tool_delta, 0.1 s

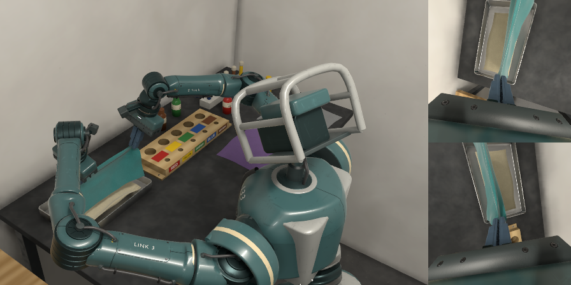R -207 844 1156, -33 94 -1, -79 -27 55, 2. L -333 842 982, -10 94 33, 79 28 -55, 2. Base. Camera 1031, 2 58 81, 100 -4 0

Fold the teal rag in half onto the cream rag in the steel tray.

R500527510498500500498 L494473508502500500498 B500500500
